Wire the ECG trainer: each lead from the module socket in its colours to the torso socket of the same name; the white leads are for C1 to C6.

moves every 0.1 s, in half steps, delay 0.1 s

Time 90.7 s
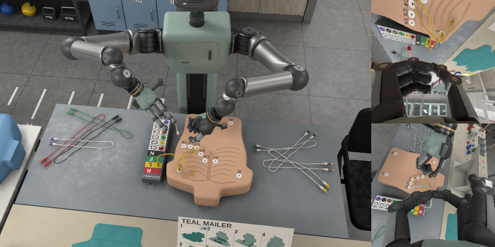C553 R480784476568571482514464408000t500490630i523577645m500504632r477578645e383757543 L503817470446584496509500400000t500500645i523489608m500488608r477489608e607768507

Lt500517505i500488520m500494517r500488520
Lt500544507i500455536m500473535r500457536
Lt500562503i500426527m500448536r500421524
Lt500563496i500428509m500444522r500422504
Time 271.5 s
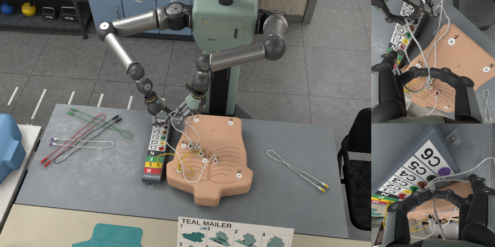C553 R471872528538587468567498574001t500490629i523577645m500508631r477584643e402793610 L504838515484599500590515540000t500502626i523422645m500487627r477423645e587755536

hold
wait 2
Rt500522482i500503499m500467468r500506496
Rt500512490i500510495m500480483r500507495
Rt500499498i500518490m500499496r500513491
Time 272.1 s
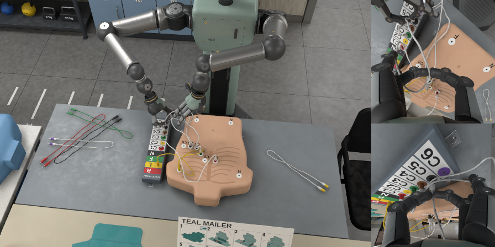C553 R471872528538587469567498574001t500489630i523580644m500508632r477586642e402793611 L504838515484599500590515540000t500502626i523422645m500487627r477423645e587755536

Rt500494500i500518489m500507499
Rt500494500i500513491m500508499r500511492
Rt500494500i500510492m500509500r500504497
Rt500495500m500504500r500504496
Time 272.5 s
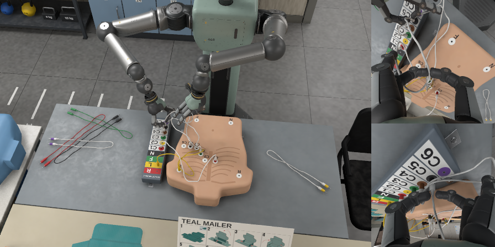C553 R471872528538587469567498574012t500485629i523598633m500514630r477597634e402793611 L504838515484599500590515540000t500502626i523422645m500487627r477423645e587755536

Rt500496500m500500501r500504496
R499492502t500494501m500502501 L502504500500498502500
R496480507t500492501i500501499m500503501r500506495 L500512494502492501500
R492462510502500500500t500492501 L501518485505486503500
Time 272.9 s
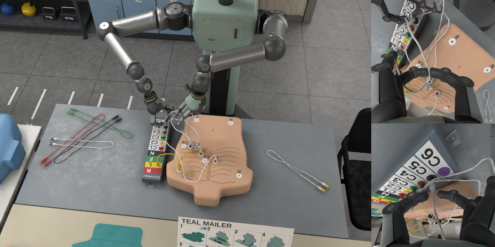C553 R470870529538587468567498574019t500480628i523602629m500517631r477597634e402792612 L504839515483599501589515543000t500502626i523422645m500487627r477423645e587756535

R488440511t500495501m500502500 L499520480508478506500
R492424502t500501500 L498522476510470508500
R499410488 L497530472513464509500
R510416475t500503500 L497532472515462511500
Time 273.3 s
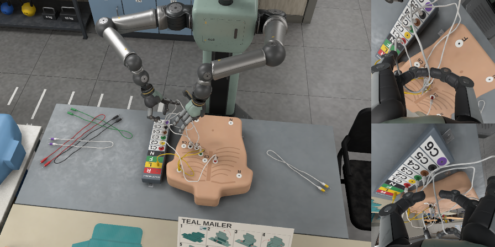C553 R468854529538587469567497574024t500477629i523602629m500519631r477602630e402788613 L503845509478597504577515562000t500502626i523422645m500487627r477423645e588763532

R518436467 L501532477516460513500
R519456470 L501514485513464511500
R511480487 L502484493508478506500
L500456500503490503500
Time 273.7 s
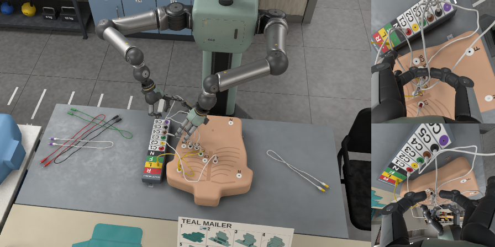C553 R471845523538587470567497574022t500479629i523602629m500519631r477602629e403786606 L502847505469595507559513580000t500502626i523422645m500487627r477423645e592770530

L501442504
L501448504t500496499i500498499m500512497r500497499e498466509
L504470501500500500500t500515512i500489494m500492512r500488493e493480506
L506486500t500543519i500482490m500468519r500480488e497492503
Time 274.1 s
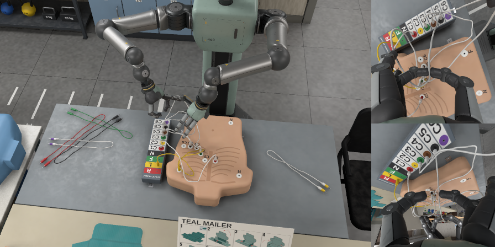C553 R471845523538587469567497574022t500479629i523602629m500519631r477602629e403786607 L502838505469595507557513581000t500504629i523420644m500487630r477420644e593764532

L504488501t500553515i500482489m500459515r500484490
L504484501t500548508i500487491m500460508r500487491
L505482503t500531501i500490492r500491493
L507478502
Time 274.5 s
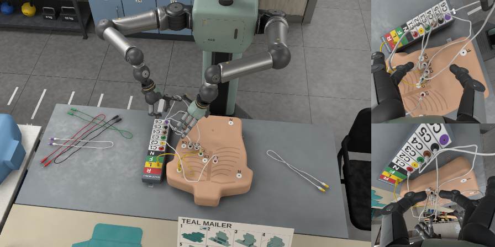C553 R471845523538587469567497574022t500479629i523602629m500519631r477602629e403786607 L503835505469595507557513581092t500554645i523401632m500444647r477402633e593762532

L509478502
L506478500i500499499m500499500
L506480500
L504486501
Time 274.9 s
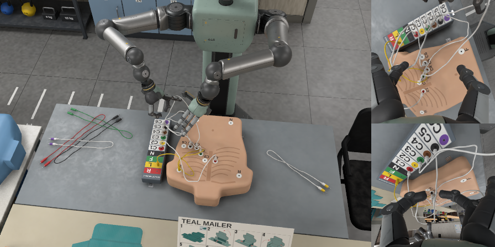C553 R471845523538587469567497574022t500479629i523602629m500519631r477602629e403786607 L504830505469595507557513581102t500561645i523397629m500441646r477398630e594760533

hold
hold
L503498503
hold
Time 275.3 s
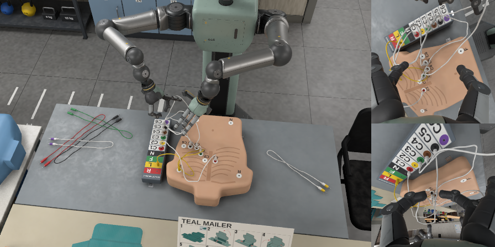C553 R471845523538587469567497574022t500479629i523602629m500519631r477602629e403786607 L504830505469595507557513581102t500561645i523397629m500441646r477398630e594760533

R494498500
R474500494
R454502491
R444502489
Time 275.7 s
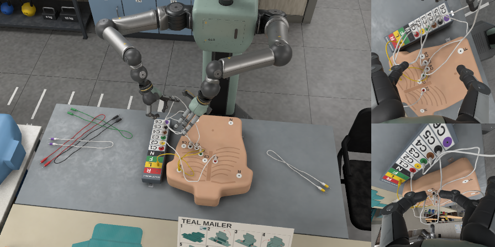C553 R464846521538587469567497574022t500479629i523602629m500519631r477602629e403786608 L504830505469595507557513581102t500561645i523397629m500441646r477398630e594760533

R443502487
R452500489
R468500494
hold
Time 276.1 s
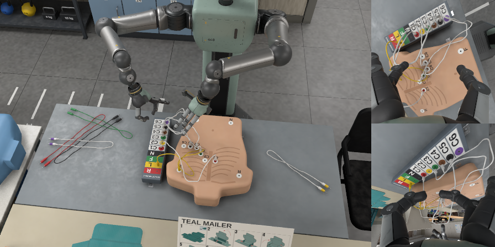C553 R455846519538587469567497575022t500479629i523602629m500519631r477602629e402786611 L504830505469595507557513581102t500561645i523397629m500441646r477398630e594760533

R498498500
hold
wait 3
R505496503
hold
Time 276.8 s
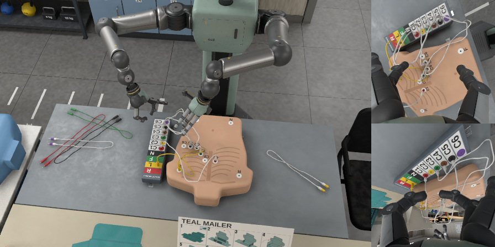C553 R454846519538587469567497574022t500479629i523602629m500519631r477602629e402786611 L504830505469595507557513581102t500561645i523397629m500441646r477398630e594760533

hold
R502498501
hold
L504496501t500497500m500503500
L512476499494504500500t500494500m500506500
L523456494487510497500t500490500m500509500e510458514
L547450488478516495500t500489500m500511500e530440521
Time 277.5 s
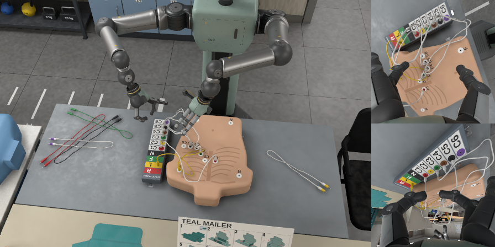C553 R454846519538587469567497574022t500479629i523602629m500519631r477602629e402786611 L505827504469595505559515579096t500557645i523397629m500444646r477398630e596755534

Re501494496 L572458484474522494500m500512499e554448519
L596480480471526493500t500494500m500512494e576468514
L615502475471526491500t500495500m500512490e590482513
L620522476475524490500t500494497m500511486e592496512
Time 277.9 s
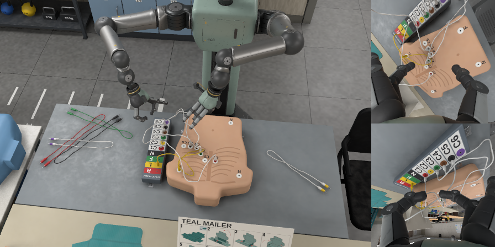C553 R454846519538587469567497574022t500479629i523602629m500519631r477602629e402785611 L522820500474596490573527563072t500549645i523397629m500459643r477398630e612747538

L618532477479522489500t500493494m500510489
L614540480483520488500t500492491m500510494
L611544483485518489500t500491488m500511498
L613550482489514488500t500490488m500510499e574522517
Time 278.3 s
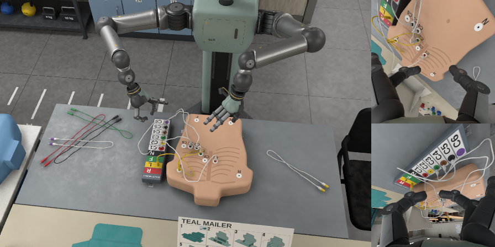C553 R455846519538587469567497574022t500479629i523602629m500519631r477602629e402785611 L548828494479595479584529546051t500540639i523397629m500471631r477398630e632750541

L613554482493514489500t500491492m500506500e566524519
L609556483495512489500t500493496m500505500e564536515
L609560483497510488500t500494499m500504500
L608562486501510489500t500494501m500504500
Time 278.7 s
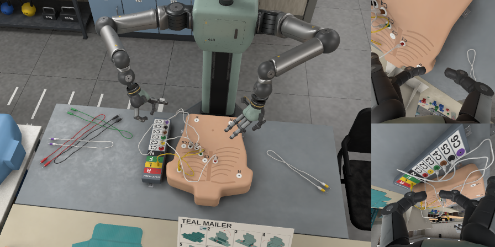C553 R455846519538587469567497574022t500479629i523602629m500519631r477602629e402785611 L572840490484596476590524536032t500530628i523397629m500480631r477398630e647757545

L606562488504510491500t500494501
L607566490506508490500t500494501
L601564491510508489500t500495500e520524507
L594562495512506489500t500496500e509516502
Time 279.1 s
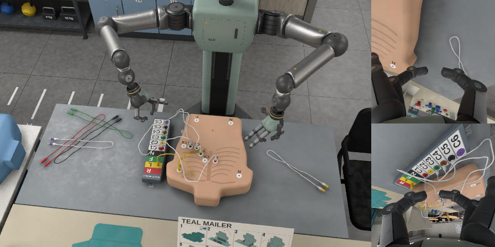C553 R455846519538587469567497574022t500479629i523602629m500519631r477602629e402785611 L598857487491598482595514529022t500523630i523397629m500483631r477398630e656764549

L576554500512504491500t500500499m500501499
L560546508515504492500t500498498i500502502m500505497r500502501
L542534510513504495500t500499500i500501500m500499500r500499499
L520516507507502496500t500499500m500501500r500499499
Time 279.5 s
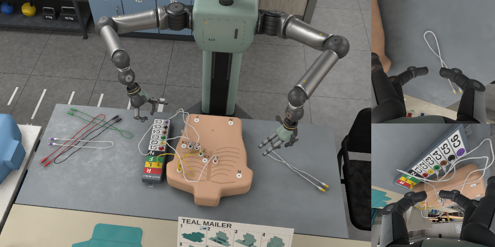C553 R455846519538587469567497574022t500479629i523602629m500519631r477602629e402785611 L611866487495599491596507527018t500521628i523398629m500485629r477399630e657768548

L507504504t500498500m500497501
Lt500498500i500498498
Li500498498
hold
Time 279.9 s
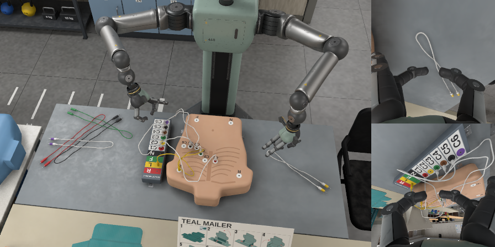C553 R455846519538587469567497574022t500479629i523602629m500519631r477602629e402785611 L612868488497600493596505527019t500519629i523403634m500482630r477397629e656768548

hold
Li500498498
L498498500
hold
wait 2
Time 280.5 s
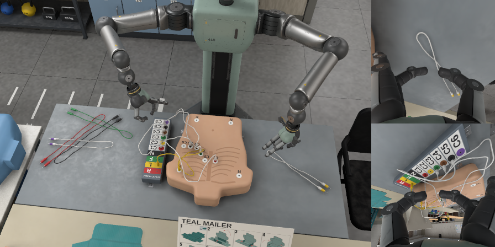C553 R455846519538587469567497574022t500479629i523602629m500519631r477602629e402785611 L612868487497600493596505527019t500519629i523404635m500482630r477397629e656768548

L495520505500488500500
L489540507500476500500
L489550505500466500500
L490552502500460500500
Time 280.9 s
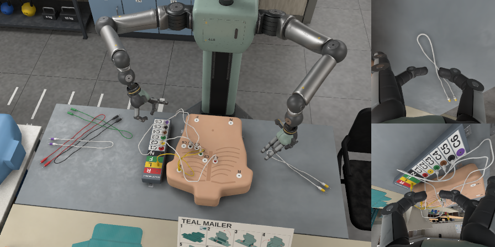C553 R455846519538587469567497574022t500479629i523602629m500519631r477602629e402785611 L610875488498600493590505542019t500519629i523404635m500482630r477397629e655772546

L493560504500466500500
R500498502 L495560503500476500500
L497548503e484522487
L499534502498496500500
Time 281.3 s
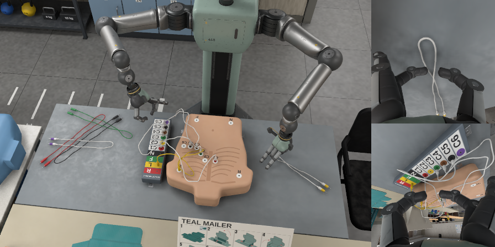C553 R455846519538587469567497574022t500479629i523602629m500519631r477602629e402786611 L609888488499600493581505559019t500519629i523405635m500482630r477397629e652779542

L500518502
L500510502t500499500i500493494m500501500
Lt500496500m500504501
L503508503
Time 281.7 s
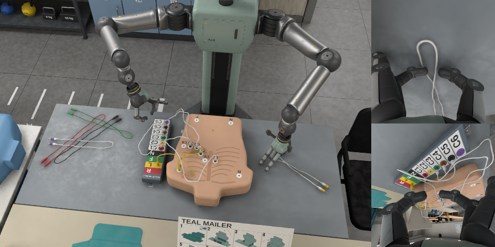C553 R455846519538587469567497574022t500479629i523602629m500519631r477602629e402786611 L608890488499600492580506559017t500518628i523402633m500483629r477397629e651780542

Lt500496501
Lt500497501m500498501
Lt500497501
hold
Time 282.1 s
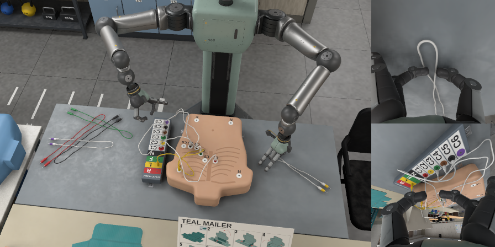C553 R454846519538587469567497574022t500479629i523602629m500519631r477602629e402786611 L608890488499600492580506559012t500514628i523400631m500484629r477397629e651780542

Lt500497501
hold
Lt500497501m500499502
hold
Lt500498501
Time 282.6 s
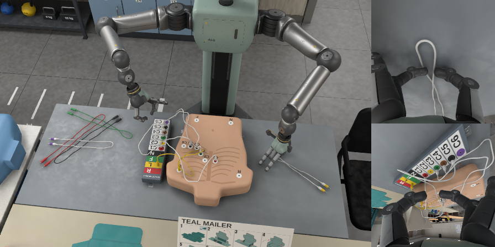C553 R454846519538587469567497574022t500479629i523602629m500519631r477602629e402786611 L608890488499600492580506559009t500510628i523399631m500483629r477397629e651780542

Lt500498501
Lt500498501
Lt500498501
Lt500498501
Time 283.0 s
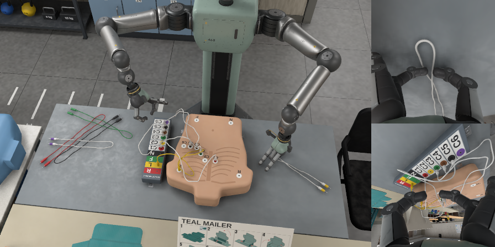C553 R454846519538587469567497574022t500479629i523602629m500519631r477602629e402786611 L608890488499600492580506559007t500508628i523399631m500483629r477397629e651780542

Lt500498501
Lt500498501
Lt500497501
hold
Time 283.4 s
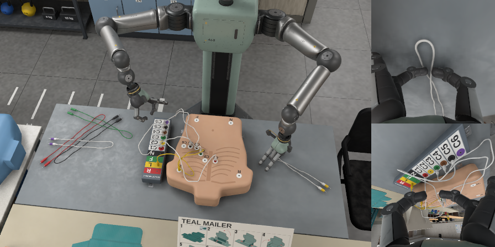C553 R454846519538587469567497574022t500479629i523602629m500519631r477602629e402786611 L608890488499600492580506559005t500505628i523399631m500483629r477397629e652780542

Lt500497501
Lt500499500
Lt500498498i500499499m500506498r500502502
Lt500494495i500502502m500514494r500506505
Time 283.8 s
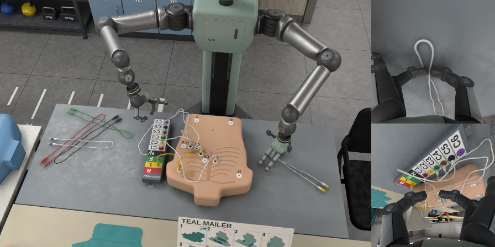C553 R454846519538587469567497574022t500479629i523602629m500519631r477602629e402786611 L608890488499600492580506559002t500503628i523399631m500483629r477398629e652780542

Lt500491493i500506505m500518491
Li500507506r500506505
Li500508506r500506505
Lt500492494i500507505r500506505
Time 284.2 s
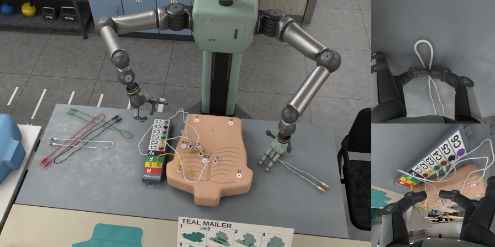C553 R454846519538587469567497574022t500479629i523602629m500519631r477602629e402786611 L608890488499600492580506559000t500502627i523404635m500486628r477404635e651780542

Lm500516492r500507505
Lt500491494i500506504r500506504
L505496505r500504503
L505478505r500505503
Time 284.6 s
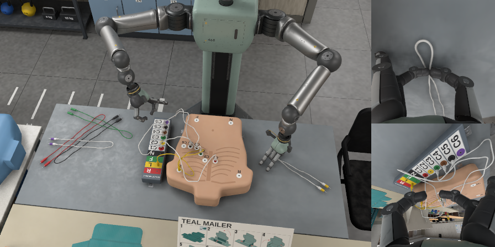C553 R454846519538587469567497574022t500479629i523602629m500519631r477602629e402786611 L608890488498600491580507559000t500502627i523408638m500487628r477409639e652780543

L505462503t500490493i500503502m500516491
L504452499r500502501
L504444499m500517491r500503501
L505436495r500503502
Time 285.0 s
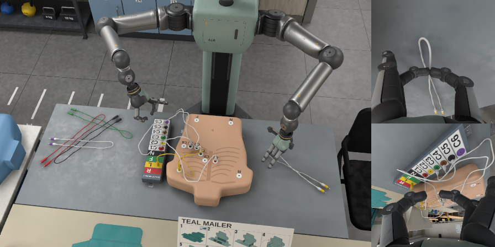C553 R455846519538587469567497574022t500479629i523602629m500519631r477602629e402786611 L609878488499600492580505559000t500502628i523415642m500487629r477415642e654776544

L510430491r500504502e499466504
L515420486t500489492m500517490r500504502e498456507
L518414481499502502500r500502501
R503500503 L519410479497504503500r500502501
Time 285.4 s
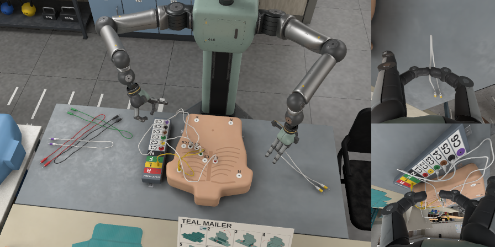C553 R455846519538587469567497574022t500479629i523602629m500519631r477602629e402785611 L612861484498600491581507558000t500502628i523415642m500487629r477418644e655767547

R507496502498500500500 L519412479495504505500r500502501
R511494503496498499500 L523412476491506506500
R516492504495498497500 L525412475489508507500
R519492503495498497500 L523412478485510508500r500501500e517470527
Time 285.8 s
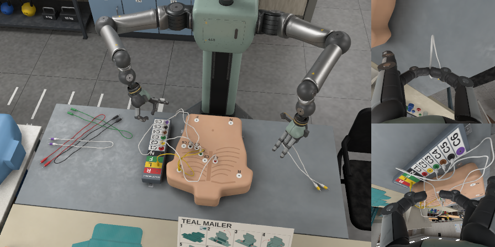C553 R457845519539586468566498575022t500479629i523602629m500519631r477602629e402786612 L616844479493599486583513554000t500502628i523415642m500487629r477420644e659761552

R521492503495496497500 L522412480483512508500r500501500
R526490504495496495500 L518412483480514509500r500501500
R532488502494496493500 L514412488476516512500r500502501
R536486503492496494500 L511408493474520511500
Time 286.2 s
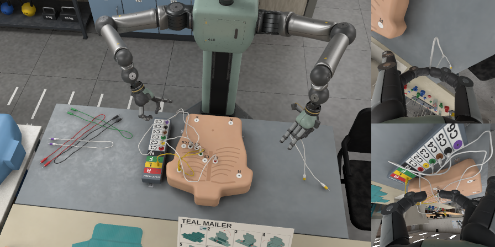C553 R462843519543584466564499577022t500479629i523602629m500519631r477603629e402786612 L620824474484595472587527542000t500502628i523415643m500487629r477421645e666757561

R540486504490496494500 L504408501471524509500
R542486504492496494500 L493406506467528508500e534498547
R548486502492496494500 L480406509465532507500e532500546
R554484501490496494500 L466406513462538505500e526504539
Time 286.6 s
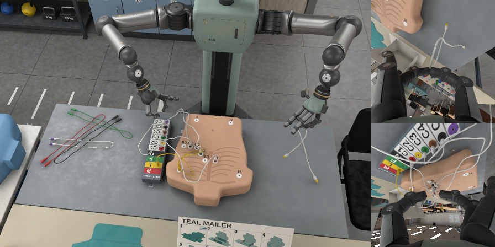C553 R473840520548579461561501579022t500479629i523602629m500519631r477603629e402786613 L617801475468583453591540510000t500502628i523415643m500487629r477423646e674757571

R555484499490496494500 L454406514461542501500
R557484498492496494500 L444410516463546499500
R557486498494498493500 L434416518464548497500
R557488496495498495500 L427420520464550495500
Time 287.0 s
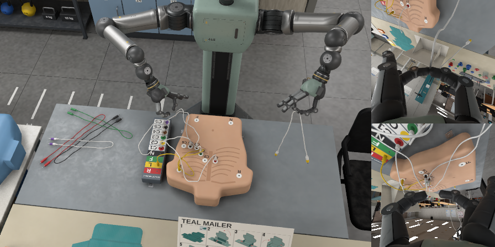C553 R486837519552574458560503580022t500479629i523602629m500519631r477603629e403787609 L604782478452569446588535467000t500502628i523415643m500487629r477423646e677758577

R557486496 L421424524468554494500
R554486495 L417430523471556493500e480472486
R552488493500502500500 L413436522473556490500e470462481
R549488492e518490450 L411440522475556490500e462460472
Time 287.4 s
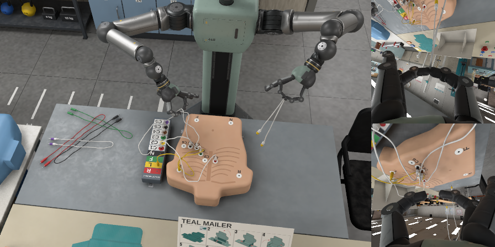C553 R498834517552574458560503580022t500479629i523602629m500519631r477603629e405787600 L585767483435562456566518427000t500502628i523415643m500487629r477423646e673752574

R549486492500504502500 L405442524479558491500e452456463
R549488490503504503500 L403448524484558492500e440452457
R547488488505504505500 L403454524485556491500e432452457
R547488488505506505500 L401458525488556493500m500518489e421450456
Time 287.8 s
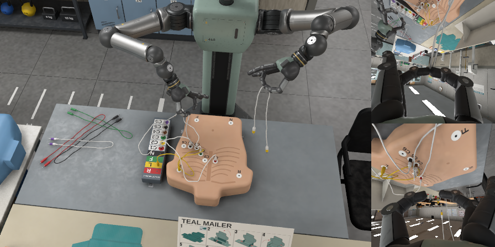C553 R508832515550576458562502579022t500479629i523602629m500519631r477603629e411784587 L566757488426563476535505406000t500502628i523415643m500487629r477423646e660741566

R540488488506506507500 L405470524490550494500
R534490489508506506500 L413482522493542496500
R534488489506506507500 L419490522495534495500
R529490493506504507500 L429494520497526497500
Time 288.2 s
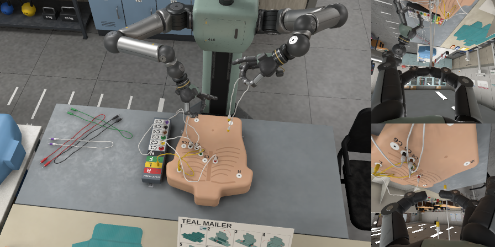C553 R517830511544581460565502576022t500479629i523602629m500519631r477603629e420780575 L544753493425566499500498400000t500502628i523415643m500487629r477423646e644733558

R523490492505504505500 L441498519498516499500
R519492493505504503500 L452500516
R516494496505504503500 L462498514500502502500
R512494499503502503500 L471496509
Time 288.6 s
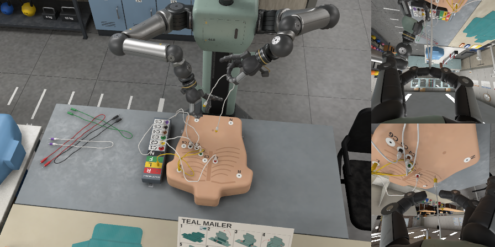C553 R520829510541583463567500574022t500479629i523602629m500519631r477603629e425777569 L535753495425566503494498400000t500502628i523415643m500487629r477423646e637732555

R508496498 L483498506
hold
hold
R501498504
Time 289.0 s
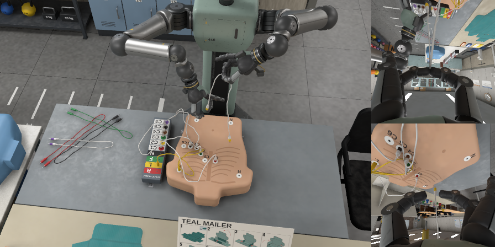C553 R521829509540584463568501574022t500479629i523602629m500519631r477603629e427776568 L533753496425566503494498400000t500502628i523415642m500487629r477423646e636732554

hold
hold
hold
hold
